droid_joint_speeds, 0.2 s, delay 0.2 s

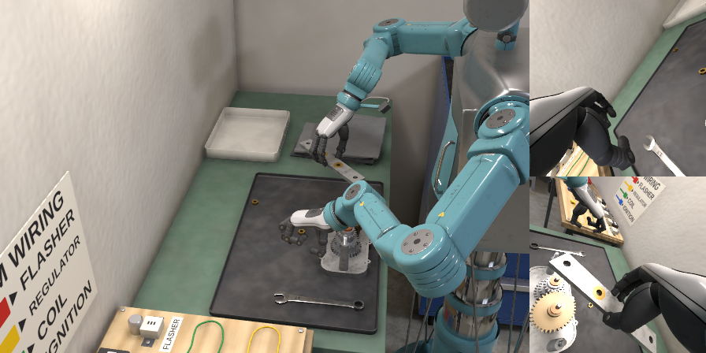R joints 74 45 -84 129 47 -65 48, 397 -78 225, 0 1 -100, 76 65 0, 30, tips 16 25 124, 24 70 125, 6 70 125. L joints 61 61 -89 128 12 -60 72, 436 210 155, 20 3 -98, -95 26 -18, 25, tips 16 -19 107, 17 -75 108, 6 -44 74. Torso joints 393. Base. Camera 291 1300 1089, 17 -82 -56, -98 -18 -3

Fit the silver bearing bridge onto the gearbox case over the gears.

[-0.18, -0.67, -0.22, -0.01, -0.54, -0.86, 1.03, 0.84, 0.000, 0.000, 0.000, 0.000, 0.000, 0.000, 0.000, 0.000, 0.000, -0.01, -0.01, -0.01, -0.01, -0.02, 0.01, 0.01, 0.74, 0.000, 0.000, 0.000, 0.000, 0.000, 0.000, 0.000, 0.000, 0.000, 0.005, 0.000, 0.000, 0.00]
